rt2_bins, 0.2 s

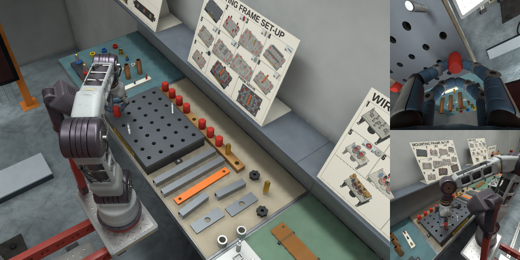R 487 259 111, 11 22 -97, -87 50 1, 23, tips 19 -19 146, 18 20 147, -18 5 142, -18 -5 142. Base. Camera 86 -825 1161, 40 55 -73, 81 -59 0

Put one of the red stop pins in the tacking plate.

0 128 128 120 128 128 128 239 128 128 128 128 128 128 128 128 128 128 128 128 128 128 128
